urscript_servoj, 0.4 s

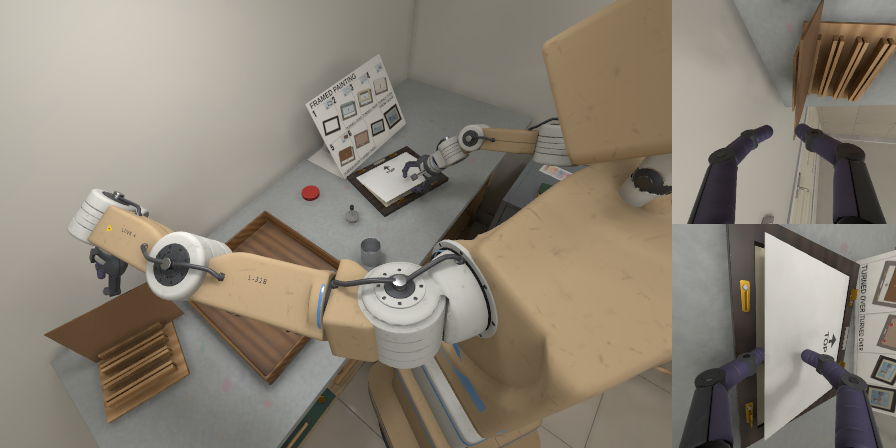R joints 61 3 -75 33 -36 -21 84, 598 -100 46, 48 22 -85, 84 17 52, 40, tips 0 -29 146, 0 28 146. L joints 79 56 -54 27 -58 -50 51, 438 781 252, 11 60 -79, -95 -18 -27, 25, tips 0 21 146, 0 -20 147. Torso joints 554. Base. Camera -98 384 872, 60 -17 -78, -36 -93 -7
servoj([1.0690, 0.0450, -1.3012, 0.5790, -0.6295, -0.3650, 1.4707]) # right
rq_move(175) # right
set_thumb([0.000, -0.029, 0.146]) # right
set_index([0.000, 0.028, 0.146]) # right
servoj([1.3718, 0.9747, -0.9396, 0.4657, -1.0043, -0.8799, 0.8917]) # left
rq_move(205) # left
set_thumb([0.000, 0.021, 0.146]) # left
set_index([0.000, -0.020, 0.147]) # left
set_torso([0.554])
set_base([0.000, 0.000, 0.0000])

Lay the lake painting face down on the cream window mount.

servoj([1.0545, -0.1464, -0.6038, 0.1788, -0.4600, -0.5764, 0.7035]) # right
rq_move(179) # right
set_thumb([0.000, -0.028, 0.146]) # right
set_index([0.000, 0.026, 0.146]) # right
servoj([1.3701, 0.9750, -0.9398, 0.4677, -1.0048, -0.8799, 0.8941]) # left
set_index([0.000, -0.021, 0.146]) # left
set_base([0.000, 0.000, 0.0002])
